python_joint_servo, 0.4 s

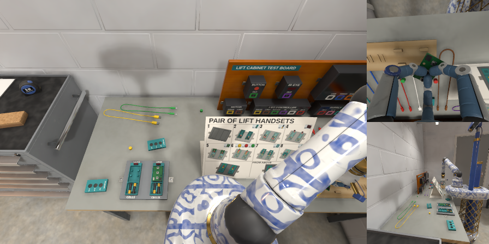R joints 50 44 -24 104 29 37 -148, 230 -430 68, 1 0 -100, 55 83 0, 7, tips 0 -11 132, 10 6 132, -10 6 132. Torso joints 580. Base. Camera 13 151 794, 58 0 -82, 0 -100 0
arm.servo_j([0.876, 0.775, -0.419, 1.819, 0.499, 0.652, -2.577])
arm.gripper.move(0.007)
arm.move_thumb(0.000, -0.011, 0.132)
arm.move_index(0.010, 0.006, 0.132)
arm.move_middle(-0.010, 0.006, 0.132)
torso.move(0.580)
base.move(0.000, 0.000, 0.000)

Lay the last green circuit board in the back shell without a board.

arm.servo_j([0.745, 0.601, -0.478, 1.936, 0.413, 0.710, -2.477])
arm.gripper.move(0.000)
arm.move_thumb(0.000, -0.006, 0.129)
arm.move_index(0.004, 0.002, 0.128)
arm.move_middle(-0.004, 0.002, 0.128)
